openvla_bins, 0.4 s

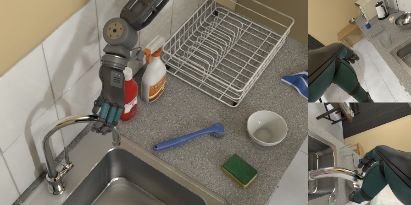R -138 44 1239, -51 74 43, 32 63 -70, 62, tips 15 7 124, 21 85 125, 4 83 125, -13 85 122. L 318 170 917, -4 59 81, 57 -65 50, 96, tips 15 12 123, 21 -106 124, 4 -106 125, -13 -107 122. Camera 1368, 4 -59 -81

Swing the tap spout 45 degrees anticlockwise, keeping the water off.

138 113 119 128 128 128 168 128 129 128 128 128 128 128 128 128 128 128 128 128 128 128 128 128 128 255 128 128 128 128 128 128 128 128 128 128 128 128
